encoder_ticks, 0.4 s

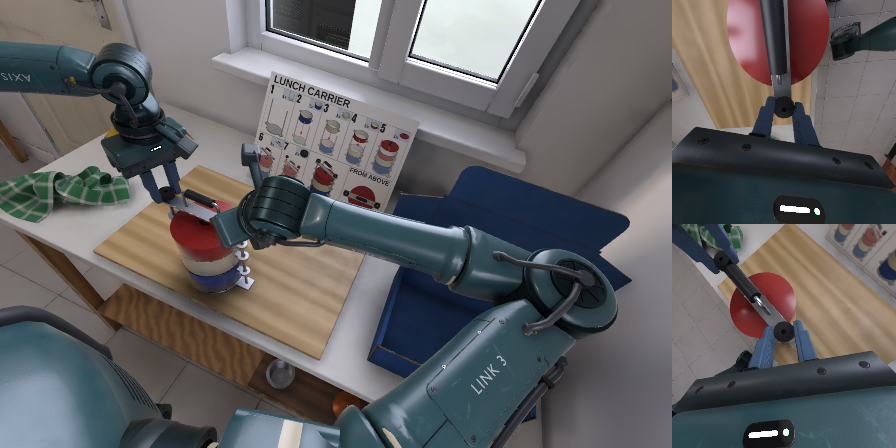R joints 100 48 -93 132 -110 58 46, 413 -55 962, 45 47 -76, 72 -69 0, 27. L joints 110 29 -101 98 -73 87 -55, 453 96 961, 0 0 -100, -85 52 0, 25. Torso joints 314. Base. Camera 74 -215 1387, 67 -1 -74, 15 -98 14
3187,2600,985,3554,798,2706,2571,27,3297,2380,900,3160,1216,3035,1421,25,314,0,0,2048

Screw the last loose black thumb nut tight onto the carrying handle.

3185,2600,984,3554,796,2705,2571,24,3254,2384,952,3163,1183,3069,851,19,315,0,0,2048
